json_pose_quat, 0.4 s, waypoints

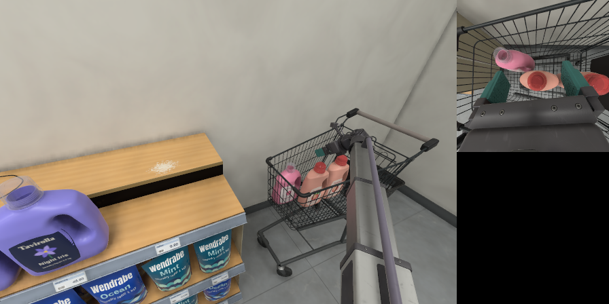R 950 -124 881, 48 50 -72, 72 -70 0, 94. Base. Camera 41 189 1441, 80 17 -57, 21 -98 0
{"arm": {"position": [0.950, -0.124, 0.881], "rotation": [0.146, -0.854, -0.362, -0.343], "gripper": 0.094}, "base": [0.000, 0.000, 0.000]}

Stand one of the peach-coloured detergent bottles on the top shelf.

{"arm": {"position": [0.950, -0.124, 0.784], "rotation": [0.149, -0.852, -0.361, -0.350]}}
